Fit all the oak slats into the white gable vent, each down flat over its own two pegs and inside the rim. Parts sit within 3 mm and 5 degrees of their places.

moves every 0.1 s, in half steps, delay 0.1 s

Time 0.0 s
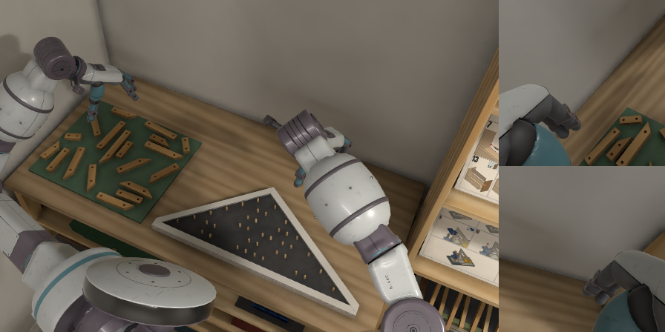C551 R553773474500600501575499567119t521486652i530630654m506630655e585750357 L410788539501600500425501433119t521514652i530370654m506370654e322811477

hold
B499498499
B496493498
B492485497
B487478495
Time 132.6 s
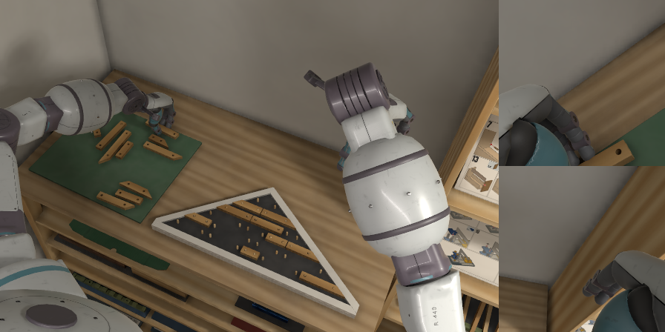C551 R567705433500600501578499562119t521486652i530630654m506630655e578710322 L440839569501600501451501413018t521463653i534425655m509424654e360742463

hold
L500502500
L500498500
L500488500
L500474500
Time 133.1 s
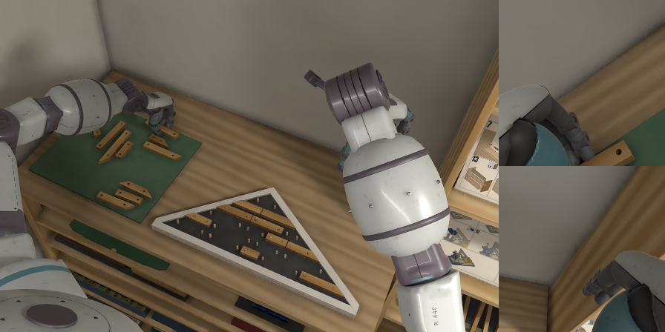C551 R567705433500600501578499562119t521486652i530630654m506630655e578710322 L440839569501600501451501413018t521463653i534425655m509423655e360741463

L504462493
L514454479
L529456462
L545466440
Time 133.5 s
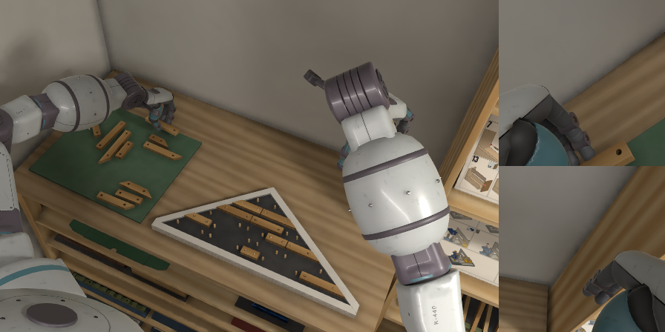C551 R567705433500600501578499562119t521486652i530630654m506630655e578710322 L441832567501600501451501413018t521463653i534425655m509423655e357740462

L560480419498498501500
L570486405
L575492398e496492499
L577494394500498500500e505494504
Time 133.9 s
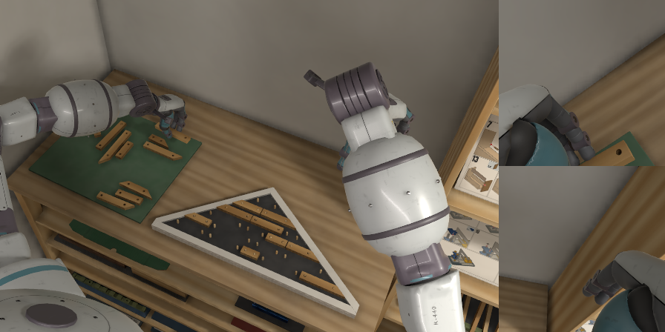C551 R567705433500600501578499562119t521486652i530630654m506630655e578710322 L455826548500600500452500412018t521463653i534425655m509423655e353737460

L577496394
L577498394
L577500394
L577500394
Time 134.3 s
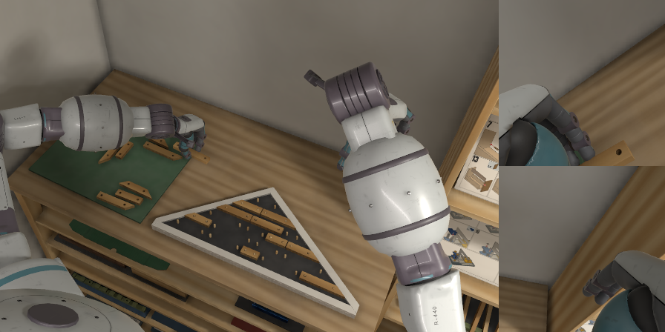C551 R567705433500600501578499562119t521486652i530630654m506630655e578710323 L469825528500600501453501412018t521463653i534425655m509423655e354737461

L576500396498498499500e541504517
L576500396e551504520
L576500396e557508520
L577502394e565512520
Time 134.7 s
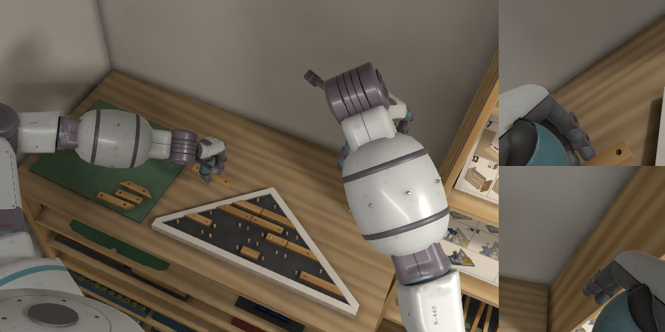C551 R567705433500600501578499562119t521486652i530630654m506630655e579710323 L486825506501600501454501411018t521463653i534425655m509423655e362739464

L577502394499498502500e573514522
L577506394e581516522
L578506395e586518519
L578502397498500499500e591518515
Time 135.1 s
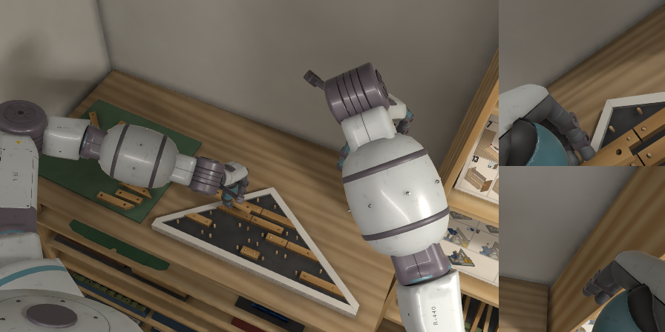C551 R567706433500600501578500562119t521486652i530630654m506630655e579710323 L502826483500600501455500411018t521463653i534425655m509423655e378742469

L577506394e599520510
L577506394500498500500e606522508
L572502402e607520502
L564506410e598520498
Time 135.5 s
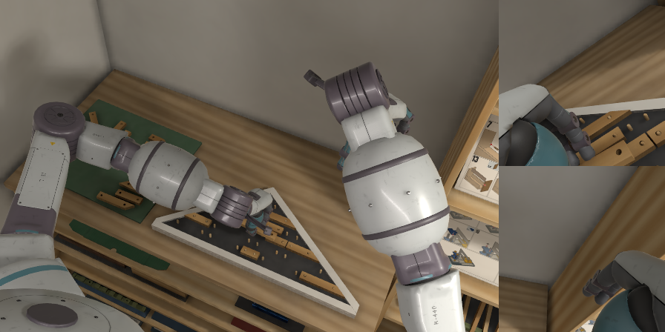C551 R567705433500600501578499562119t521486652i530630654m506630655e578710323 L519826461500600500456500410018t521463653i534425655m509423655e398746472

L554502425e582516495
L541502443e566512493
L528502460e545508494
L517500476
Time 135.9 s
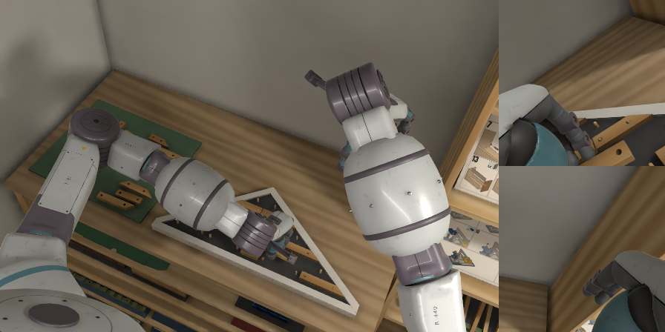C551 R567705433500600501578500562119t521486652i530630654m506630655e579710323 L531827445500600500456500410018t521463653i534425655m509423655e416750471

L510500486
hold
L502500499
hold
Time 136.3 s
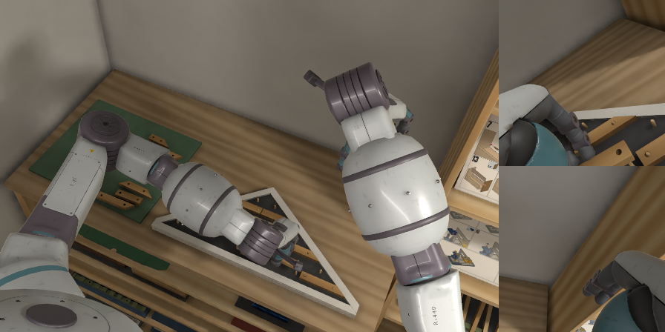C551 R567705433500600501578499562119t521486652i530630654m506630655e578710322 L533827441500600500456500410018t521463653i534425655m509423655e421750470

hold
hold
L497510495503494497500
L496518491506490493500
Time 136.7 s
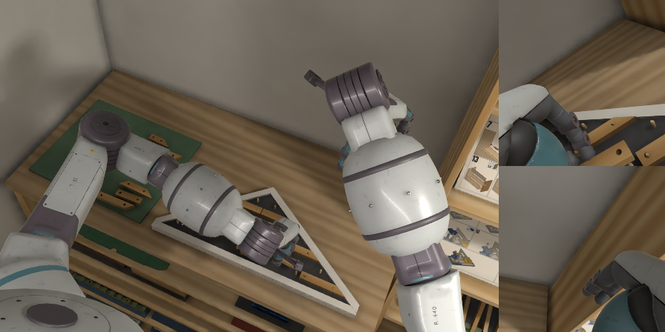C551 R567705433500600501578499562119t521486652i530630654m506630655e578710322 L533828441501600501458501409018t521463653i534425655m509423655e421751470

L496524493
L499522498502498499500
L500518500
L501514498
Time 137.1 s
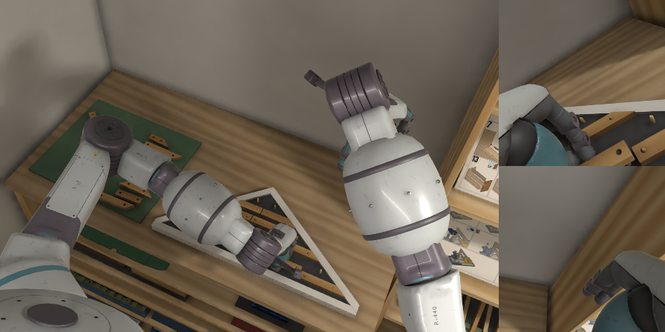C551 R567705433500600501578499562119t521486652i530630654m506630655e578710322 L533832440503600503460504408018t521463653i534425655m509423655e422755470

L500510500
L500510500
L500508500
L500508500e506498502
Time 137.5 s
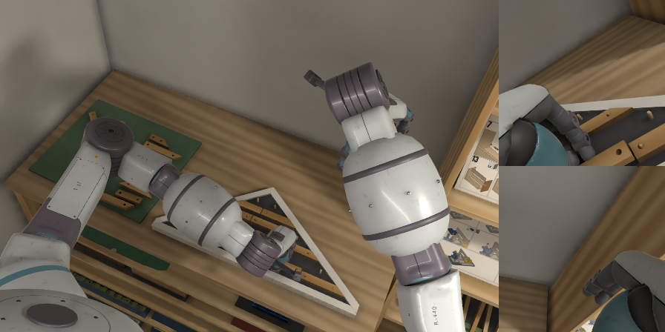C551 R567705433500600501578499562119t521486652i530630654m506630655e578710322 L533834440503600503460504408018t521463653i534425655m509423655e422755469

L500506500e504496501
L500504500
L500500500
hold
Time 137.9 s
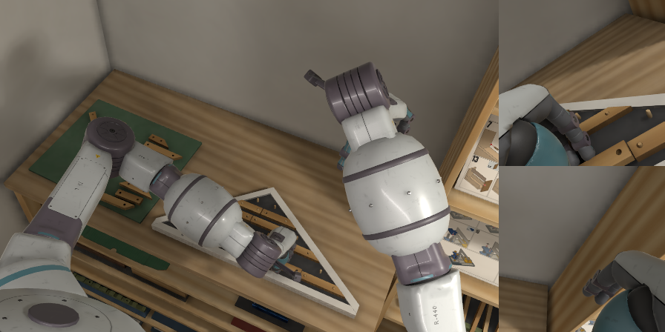C551 R567705433500600501578499562119t521486652i530630654m506630655e578710323 L533835440503600503460504408018t521463653i534425655m509423655e423755469

hold
hold
hold
Lt501497500
L500498500t500499500i500501500m500501500
